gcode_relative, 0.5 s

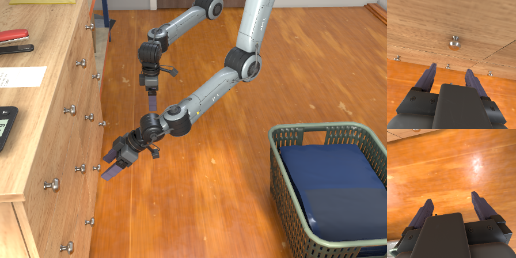R 388 56 445, 0 0 -100, 0 -100 0, 94. L 541 445 451, 70 -1 -71, -1 -100 0, 72. Base. Camera 400 1479 1354, -10 -80 -59, -99 11 2

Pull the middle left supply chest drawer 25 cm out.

T2 G91 G1 X55.6 Y-0.7 Z-4.9 A-0.1 B-0.2 C0.4 S54.0
